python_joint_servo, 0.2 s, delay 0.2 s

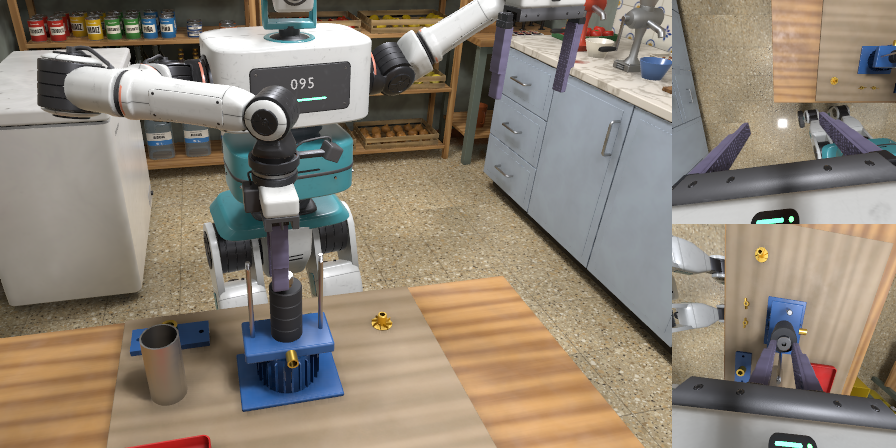R joints 111 33 -104 93 -73 87 -25, 482 -151 230, 0 0 -100, 99 -15 0, 29. L joints 155 54 -123 90 -54 113 -147, 379 347 448, 0 0 -100, 0 -100 0, 128. Torso joints 342. Base. Camera 1165 -334 732, -80 32 -50, 36 93 2
right.servo_j([1.930, 0.575, -1.810, 1.615, -1.268, 1.521, -0.428])
right.gripper.move(0.029)
left.servo_j([2.706, 0.940, -2.139, 1.576, -0.947, 1.968, -2.566])
left.gripper.move(0.128)
torso.move(0.342)
base.move(0.000, 0.000, 0.000)

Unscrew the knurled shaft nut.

right.servo_j([1.927, 0.554, -1.803, 1.618, -1.271, 1.517, -0.403])
right.gripper.move(0.028)
left.servo_j([2.706, 0.937, -2.138, 1.576, -0.946, 1.968, -2.564])
